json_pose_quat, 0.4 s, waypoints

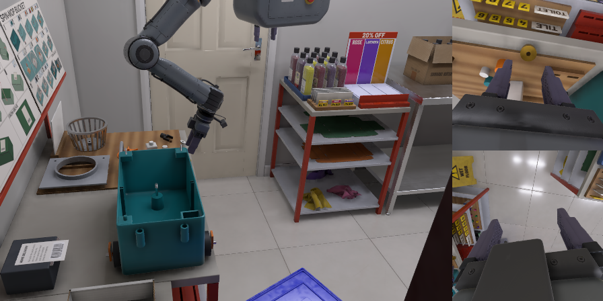R 502 -329 343, 0 0 -100, 0 -100 0, 94. L 65 317 72, 14 36 -92, -93 37 0, 50. Base. Camera -1148 916 795, 74 -47 -48, -51 -86 4
{"right": {"position": [0.502, -0.329, 0.343], "rotation": [0.000, 1.000, 0.000, 0.000], "gripper": 0.094}, "left": {"position": [0.065, 0.317, 0.072], "rotation": [0.163, -0.552, 0.810, 0.113], "gripper": 0.050}, "base": [0.000, 0.000, 0.000]}

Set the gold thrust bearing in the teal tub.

{"left": {"position": [0.068, 0.324, 0.026], "rotation": [0.158, -0.557, 0.807, 0.112]}}
